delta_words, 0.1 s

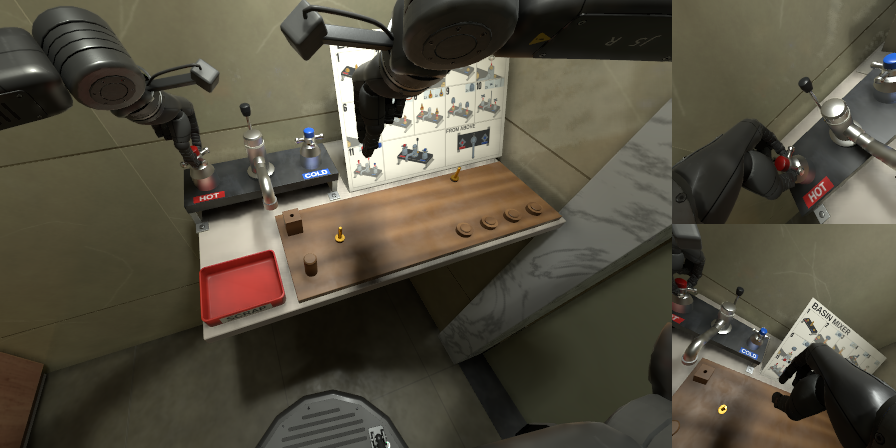R 47 230 342, -1 100 5, -16 -6 99, 6, tips 15 31 124, 15 61 125, 6 44 75, -10 40 66, -22 39 60. L -253 313 415, 0 100 0, 17 0 -99, 10, tips 15 -28 124, 15 -62 125, 6 -45 63, -10 -43 56, -22 -42 51. Base. Head -11 46. Camera 1327, 1 78 63, 100 -2 0

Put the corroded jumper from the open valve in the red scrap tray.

R right 0 open 1t500501500i500501500m500500499r500500501l500500500 L right 1 up 9 close 10t501493498i501507497m500500500r500500500l501501500 B500500500
